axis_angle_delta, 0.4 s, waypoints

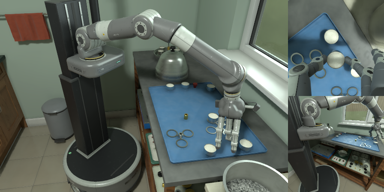R 847 72 868, 18 2 -98, 12 -99 1, 46, tips 0 -36 176, 30 106 171, 0 33 178, -30 106 171. Base. Camera 980 -709 1508, -52 66 -54, 79 61 -2

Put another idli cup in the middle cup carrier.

position: -1.9 6.8 0.5; rotation: -0.17 0.98 0.10 0.3; gripper: 3.2; thumb: 0.0 0.9 -0.2; index: 0.0 -0.8 0.4; middle: 0.0 -1.5 -0.3; ring: 0.0 -0.8 0.4
base: 0.0 0.0 0.0
